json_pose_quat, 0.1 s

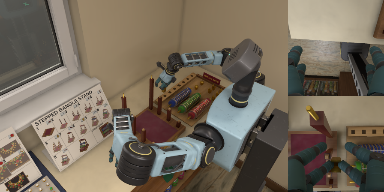R 530 -181 246, 37 -2 -93, -6 -100 0, 30, tips 19 -23 131, 19 23 131, -19 12 128, -19 -12 128. L 368 300 256, 0 0 -100, 0 -100 0, 112, tips 19 66 131, 19 -66 131, -19 -66 131, -19 66 131. Base. Camera -126 751 1174, 48 -57 -66, -76 -65 0
{"right": {"position": [0.530, -0.181, 0.246], "rotation": [0.007, 0.981, -0.030, 0.190], "gripper": 0.030, "thumb": [0.019, -0.023, 0.131], "index": [0.019, 0.023, 0.131], "middle": [-0.019, 0.012, 0.128], "ring": [-0.019, -0.012, 0.128]}, "left": {"position": [0.368, 0.300, 0.256], "rotation": [0.000, -1.000, 0.000, 0.001], "gripper": 0.112, "thumb": [0.019, 0.066, 0.131], "index": [0.019, -0.066, 0.131], "middle": [-0.019, -0.066, 0.131], "ring": [-0.019, 0.066, 0.131]}, "base": [0.000, 0.000, 0.000]}

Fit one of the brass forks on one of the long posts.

{"right": {"position": [0.533, -0.109, 0.246], "rotation": [0.005, 0.981, -0.029, 0.192], "middle": [-0.019, 0.002, 0.123], "ring": [-0.019, -0.001, 0.124]}, "left": {"rotation": [-0.001, -1.000, 0.000, 0.001]}}
